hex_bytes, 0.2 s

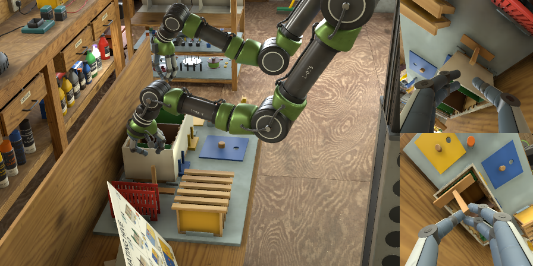R -156 817 1846, -1 100 -6, 75 -3 -66, 0, tips 0 -10 144, 12 11 147, -12 1 143. L -191 920 1527, 12 91 39, -94 24 -26, 21, tips 0 19 145, 12 -19 147, -12 -18 147. Base. Camera 1089, -2 49 87, 100 4 0

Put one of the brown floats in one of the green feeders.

7EE7F186C80F80C7EEFFF8007EE815800800800800800800800800800800800800D5C800800800800800800800800800800800800
